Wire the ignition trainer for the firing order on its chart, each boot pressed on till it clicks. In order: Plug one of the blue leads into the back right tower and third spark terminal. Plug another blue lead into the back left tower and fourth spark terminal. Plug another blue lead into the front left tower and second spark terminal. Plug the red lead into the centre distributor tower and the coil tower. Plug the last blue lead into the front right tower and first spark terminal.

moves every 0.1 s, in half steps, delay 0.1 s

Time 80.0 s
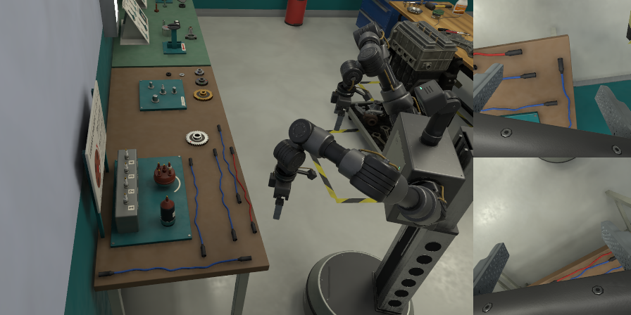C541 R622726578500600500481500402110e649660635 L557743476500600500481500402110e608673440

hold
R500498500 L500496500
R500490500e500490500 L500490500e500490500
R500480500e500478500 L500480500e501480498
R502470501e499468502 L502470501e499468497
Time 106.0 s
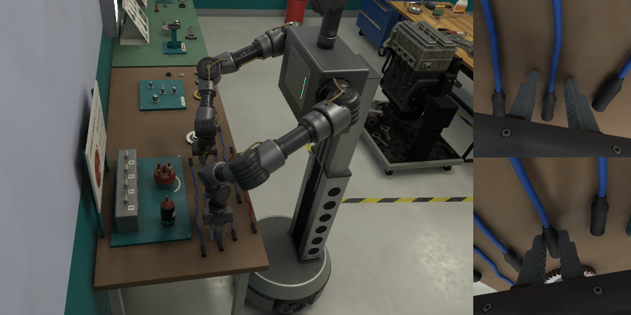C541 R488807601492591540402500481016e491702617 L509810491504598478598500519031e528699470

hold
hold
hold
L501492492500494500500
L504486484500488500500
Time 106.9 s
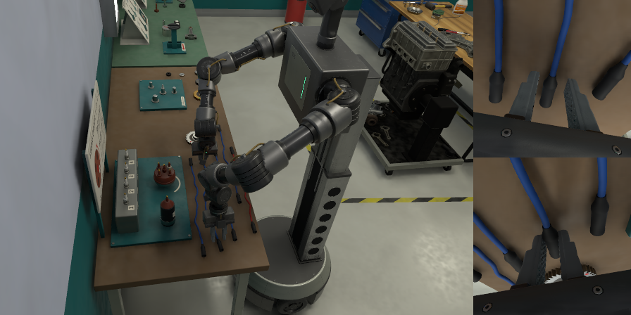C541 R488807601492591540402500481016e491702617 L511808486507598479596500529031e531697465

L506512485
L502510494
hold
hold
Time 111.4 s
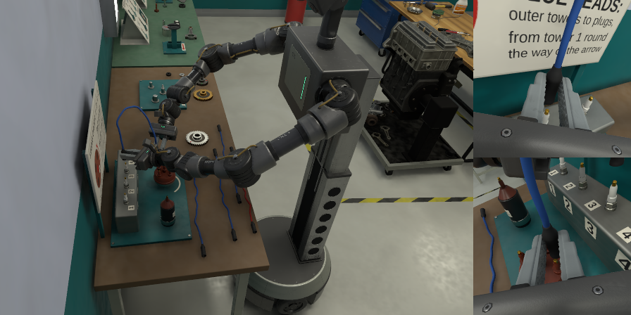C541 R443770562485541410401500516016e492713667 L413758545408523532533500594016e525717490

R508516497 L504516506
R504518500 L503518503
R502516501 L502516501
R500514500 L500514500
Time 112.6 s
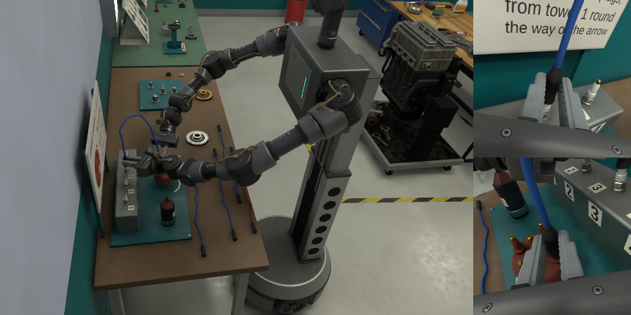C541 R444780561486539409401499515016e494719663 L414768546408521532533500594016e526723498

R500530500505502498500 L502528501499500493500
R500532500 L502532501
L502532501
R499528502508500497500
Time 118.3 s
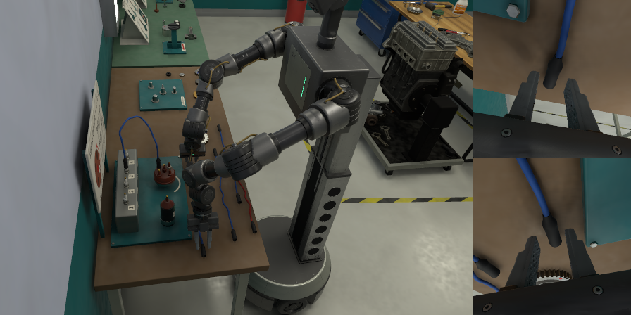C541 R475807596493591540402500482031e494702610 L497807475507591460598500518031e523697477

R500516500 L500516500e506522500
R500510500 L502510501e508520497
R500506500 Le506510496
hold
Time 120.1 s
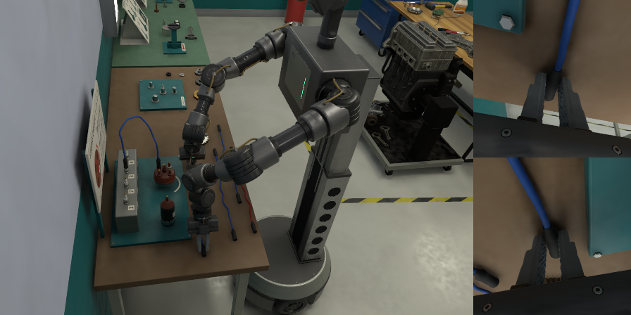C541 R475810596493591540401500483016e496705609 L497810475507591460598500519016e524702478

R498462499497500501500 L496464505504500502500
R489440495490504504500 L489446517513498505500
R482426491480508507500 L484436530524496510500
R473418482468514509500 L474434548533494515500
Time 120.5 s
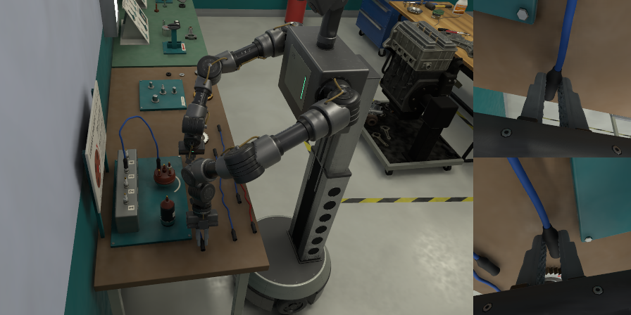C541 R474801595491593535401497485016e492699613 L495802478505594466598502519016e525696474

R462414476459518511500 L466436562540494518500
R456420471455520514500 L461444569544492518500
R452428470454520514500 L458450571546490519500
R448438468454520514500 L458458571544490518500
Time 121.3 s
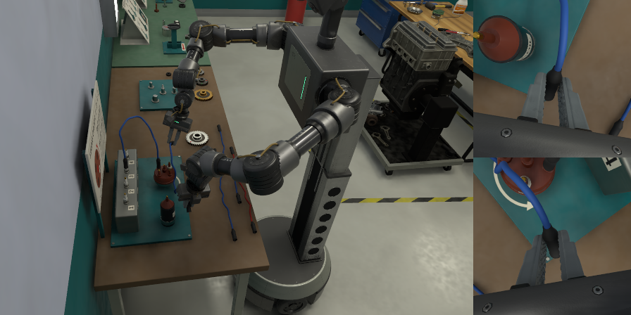C541 R454771582474594479405479522016e481680650 L479780506479595524592511537016e537688456

R439458469454524514500 L458468571543488517500
R435462469454524514500 L455468573542488519500
R432466470454524514500 L454470572542486519500
R428470471453526515500 L451472573540484518500
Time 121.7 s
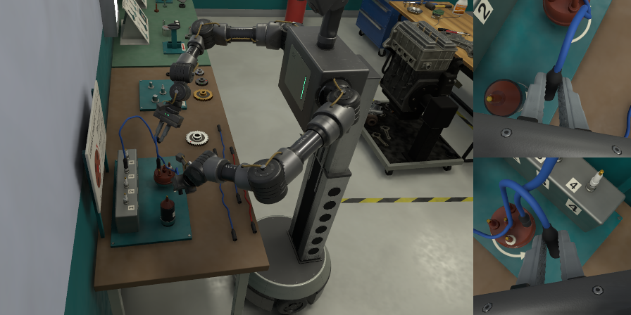C541 R440762576459579455413481545016e482683663 L469773522465580549587510548016e541694453

R425474472455526516500 L447476573540484518500
R421480472455526516500 L441482575540486518500
R415488474457526515500 L436488578538486518500e489560543
R421498481464522514500 L437498570533486515500e483556553
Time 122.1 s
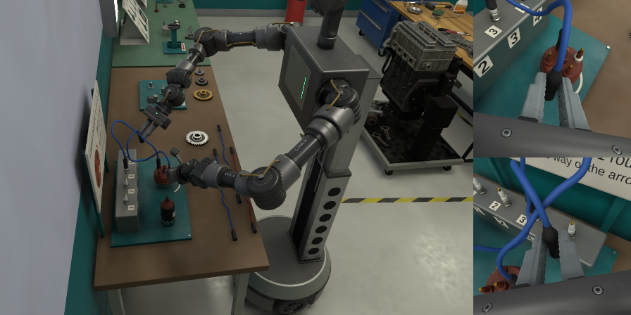C541 R424757570442557442425491566016e485694667 L458768538450558564581504559016e541705458

R432504487471518512500 L442506558525488512500
R451510493482512508500 L455510542518492509500
R470510494490506504500 L468508530510494506500
R489506495 L484504513
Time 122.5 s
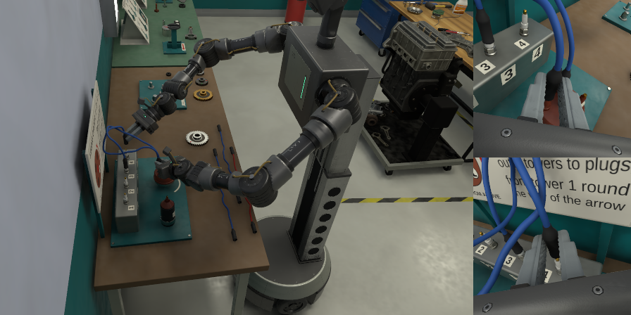C541 R410757568432542440434500575016e487704661 L446769549441542569576500565016e537716469

R500502496 L496502505502500501500
hold
hold
hold
hold
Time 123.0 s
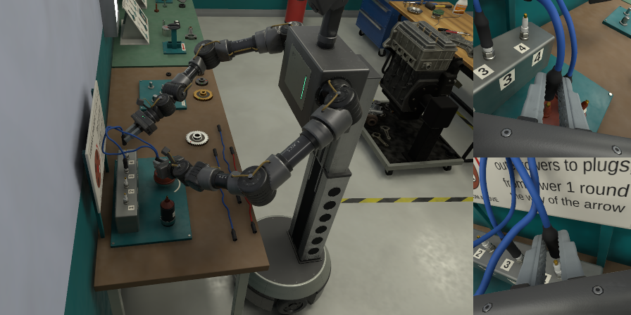C541 R409758567431541440434500575016e487705660 L445770550440541569576500566016e536717471

hold
R499500497
hold
hold
hold
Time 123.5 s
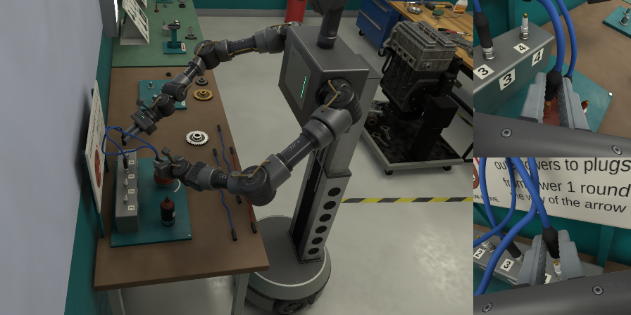C541 R409758567431541440434500575016e487705659 L445770550440541569576500566016e536717471

R505506498497500501500 L505504504
R508512497 L507510505501498503500
R508516497 L507514505
R503516497499500502500 L504516502
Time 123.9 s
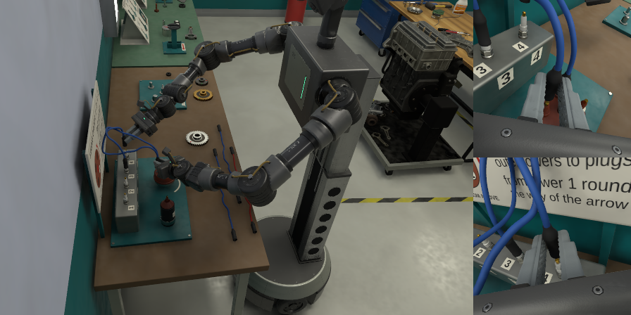C541 R410759567431540440434500575016e488707659 L446771551440540569575500566016e537718472

R501516498 L502516501
R500516500 L500516500
R500516500 L500514500
R503516499 L500516500
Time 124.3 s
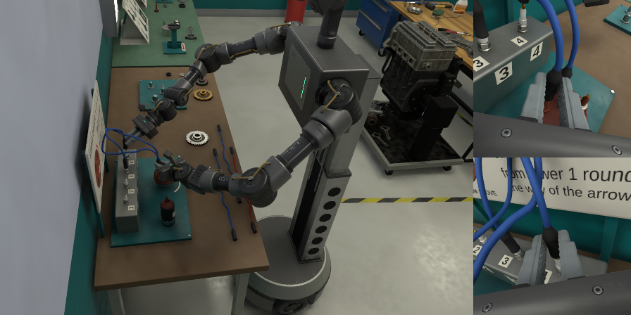C541 R410763566431539440434500575016e488709658 L446774551439540569575500566016e538720473

R503518499 L502518501
R501520498 L502520501
R500520500 L500520500
R500522500 L500520500498500499500
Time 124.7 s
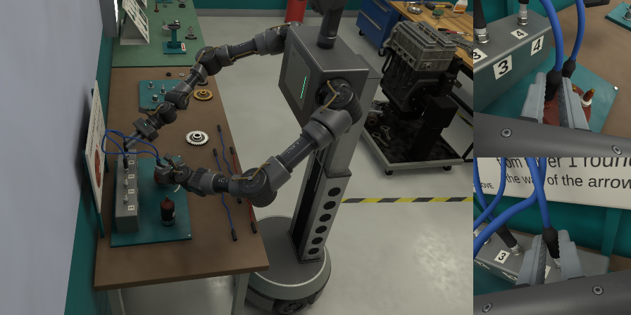C541 R410766566431539439434500575016e489711656 L446778551439540569575500566016e538722475

R500526500503500497500 L501524498
R500528500 L501528498497500497500
R500530500504500495500 L501528498
R500534500 L501532498496500494500
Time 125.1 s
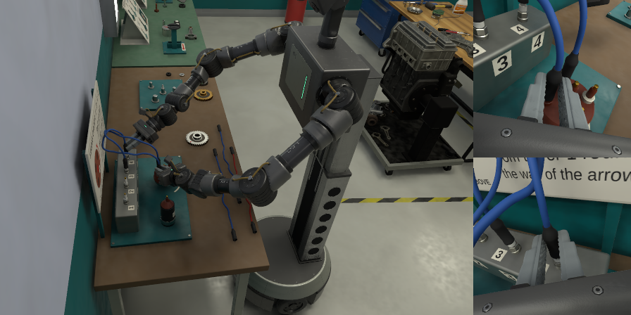C541 R410768566430539439434500576016e490713655 L446780551439539569575501566016e538724477

R500534500
L501524498496502494500
hold
hold
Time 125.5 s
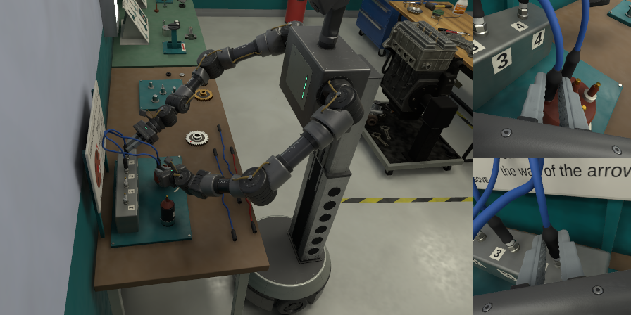C541 R410770566430538440435500576016e491714654 L446782551439539569575501566016e537724477

R500516500504498495500 L501514498497500497500
R500508500503498497500 L501506498499500497500
R500502500501498498500 L501500498
R500496500 L501496498
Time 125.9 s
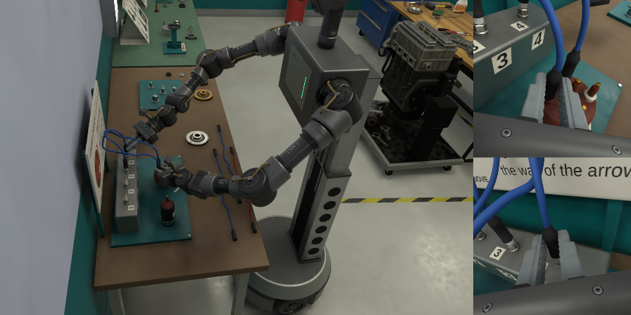C541 R410770566430539440434500575016e490714655 L446782551439539569575500566016e538724477

L501496498500500500500
hold
hold
R500498500502502501514 L501496498500500500515
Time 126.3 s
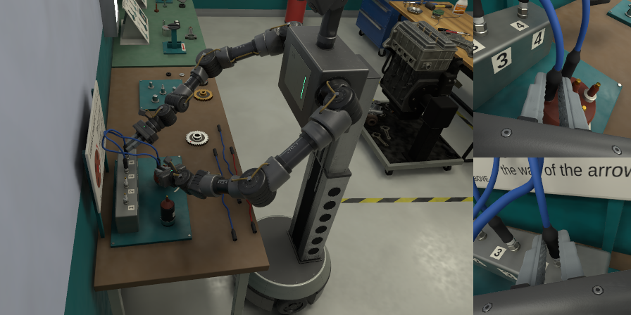C541 R410770566431539439434501575016e490713655 L446782551439540569575500566016e538724476

R500498500500502500507 L501498498500500500507
hold
R502500501
L502502501
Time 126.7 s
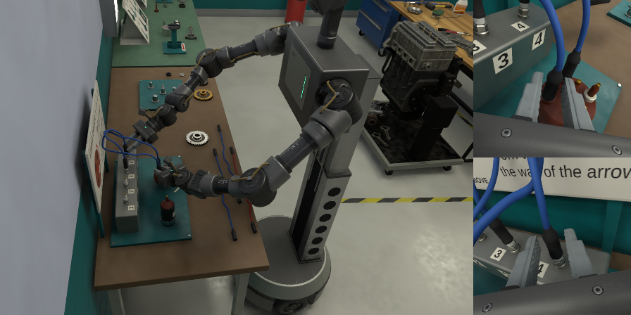C541 R410769566431539440435501576024e490713655 L446781551439540569575500566023e538724476

hold
hold
hold
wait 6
R514496512 L512496487
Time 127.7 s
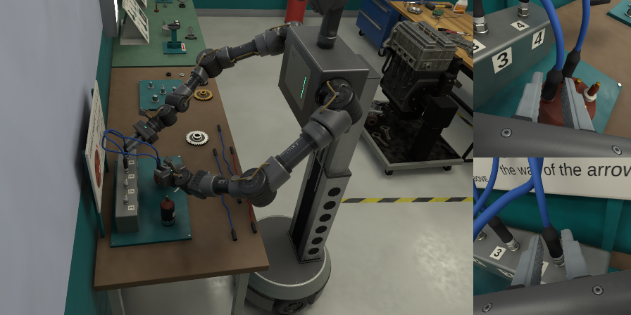C541 R410770566431540440435501576023e490713655 L446782551439540569575500566023e538724476

R527494524502498501500 L526496474498502499500
R537496530509494499500 L540500465493504497500
R543500528515490495500e491466544 L554504463485506494500
R547510532527482492500e486452540 L564512459475510488500
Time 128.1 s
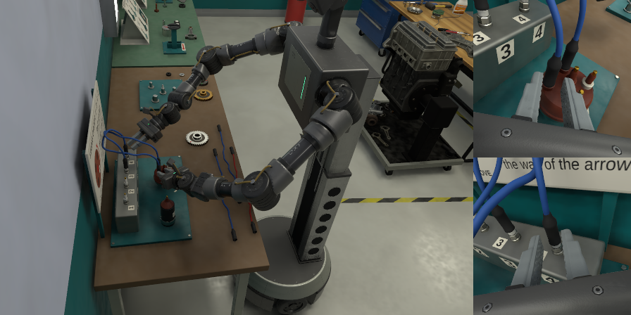C541 R415769570432541440433499574023e490712662 L451781547441542569576501565023e541722470

R551522538538476487500 L572518456466514484500
R555528544543474485500 L577522454460516482500
R562532549545472486500 L579522454458518481500
R567532547545472486500 L577522454458516481500
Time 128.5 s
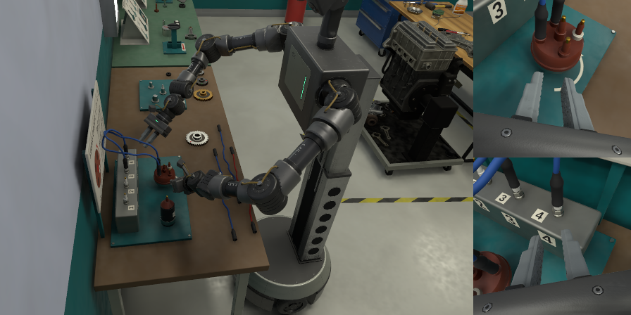C541 R426773578445561443422487562023e487701670 L466785537452563561582507557023e544713460

R571534548547472485500 L576522451456516480500
R576534548547472485500 L574520450456516480500
R581534546547474485500 L572518449456514480500
R587534546549476485500 L572518449454512479500
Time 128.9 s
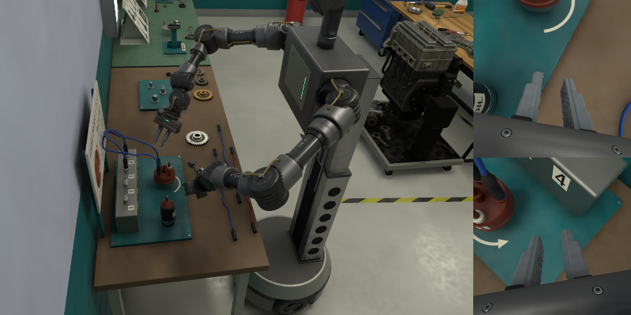C541 R441780588462582457410479539023e485692671 L482789527468585543589511544023e542703456

R593532547548476487500e485470451 L572518451454512479500
R598532546546478486500 L570516449456512480500
R602532548549478485500 L569516446456510480500
R606532547549480485500 L567514445454510479500
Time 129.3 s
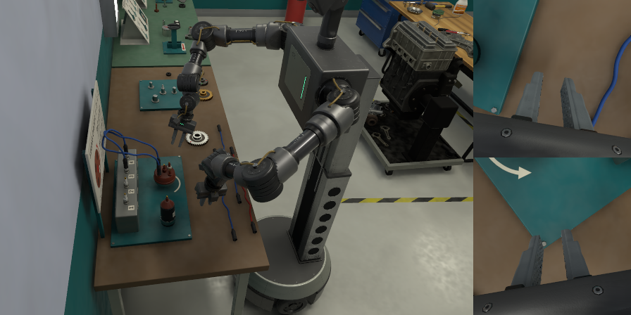C541 R461787598476595482403479515023e482686662 L498793517483597516594511533023e537697458

R609530544549480485500 L569514446454510479500
R612532543549480485500 L569516446454508479500e453492558
R612532543549482485500 L569516446456506480500e449488568
R599530538542484487500 L559514451462506482500e456494566
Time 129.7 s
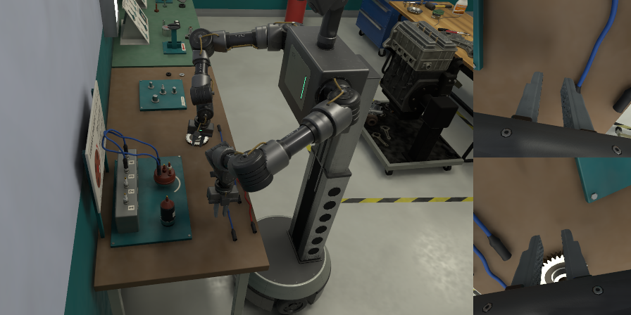C541 R484793608486598513401487494023e482688646 L513796505498599485597506524023e529695467

R577526529534488490500e518526412 L551514460469504485500e465500559
R552522521525492491500e516512422 L540514471478504491500e478506543
R533516514517494494500e515512448 L528512479485502494500
R517508507510498497500e508508475 L515508489
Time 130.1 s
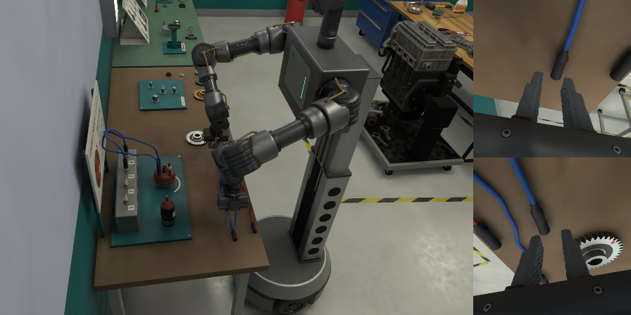C541 R500799615491593536402498482023e485694628 L524799496506593463598501519023e522694478

hold
R500500500501500498500
hold
hold
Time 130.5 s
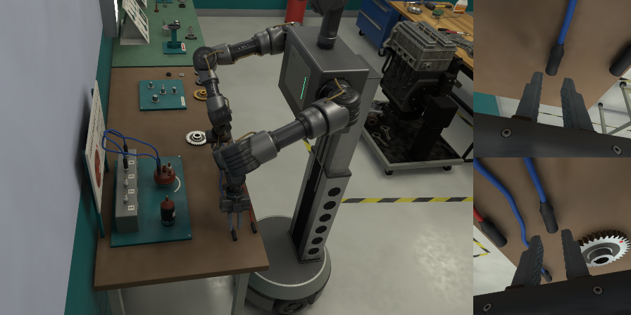C541 R502800616492591540402500481023e486695625 L526800495508591460598500519023e522696479

R502510501500500500508 L500508500500500500508
R502520501 L500520500
R502530501 L501530503
R500534500 L501534503
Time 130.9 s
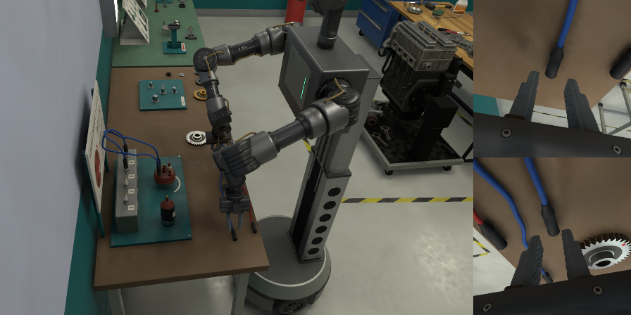C541 R503802616493591540402500481031e487697625 L526802495508591460598500519031e522697479

R502532501 L499530502
R500524500 L500524500
R501516498 L500516500
R501510498 L502510501
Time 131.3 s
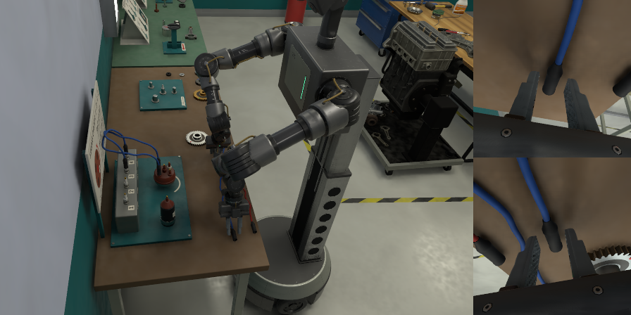C541 R503809616493591540402500481031e489702624 L525809495508591460598500519031e523702481

hold
hold
hold
R500500500500500500469 L500500500500500500469
hold
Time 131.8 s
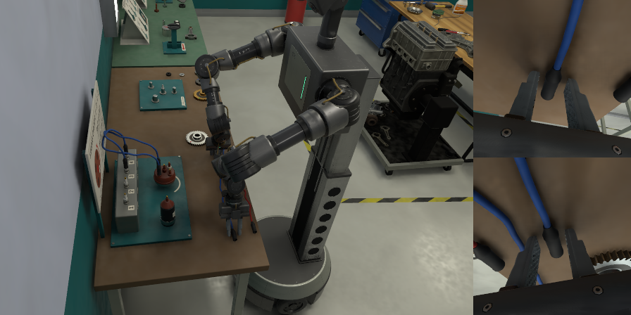C541 R503810616493591540402500481031e489703624 L526810495508591460598500519031e523703481

L500500500
hold
hold
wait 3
R500482500 L497482501
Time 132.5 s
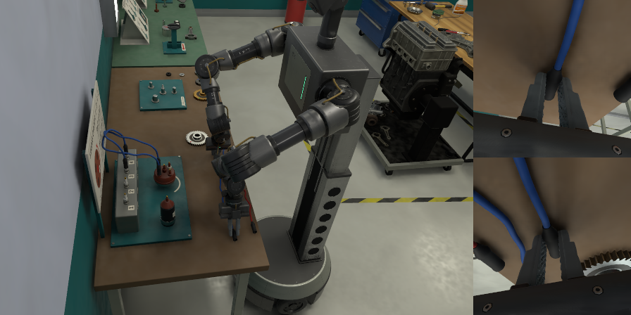C541 R503810616493591540402500481016e489703624 L526810495508591460598500519016e523703481

R497460497497502501500 L495460502502500501500
R489442491490506504500 L483440504508494507500
R483432484483510506500 L471426508514488512500
R471424471472512510500 L449414514524482521500
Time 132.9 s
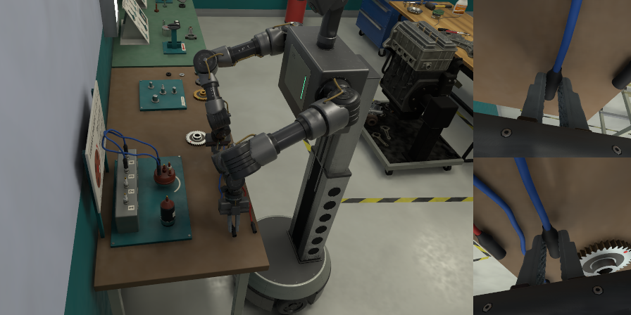C541 R502803615492592537402498483016e486697626 L524803496506593463598502520016e522697478

R460424460462516513500 L429410521532476528500
R455430452458520513500 L415414524537474532500
R452440448456520512500 L410424526538474533500e547446433
R449450445456520512500 L403430527538474533500
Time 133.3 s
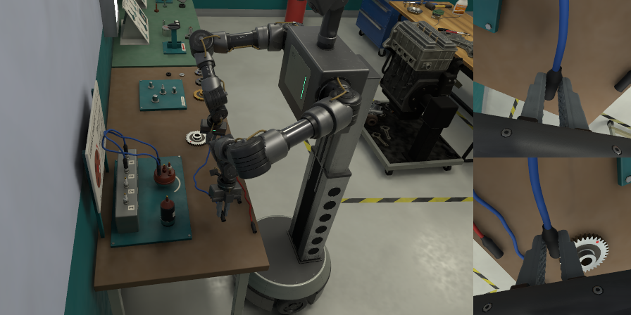C541 R494787607487598515401487496016e481683640 L510784500493598483592514538016e529682463

R450456443455520514500 L397436530537474532500
R449462440455520514500 L394444528536476534500
R448464438454522514500e506508559 L389448528536476534500
R450470437454524514500e506520554 L389454528536476534500
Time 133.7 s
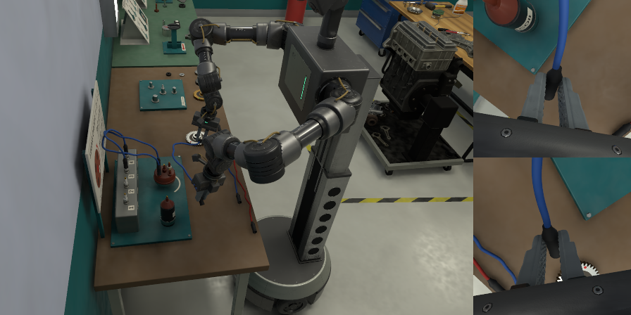C541 R483777594477596485404479517016e481679654 L488770506470595506578521559016e537676454

R451472435453524515500e508532549 L387456530536476534500
R451476435453524515500e511544541 L387462530536476534500
R451480435453524515500 L384468531536478534500
R452484433453526515500 L384474531534478533500
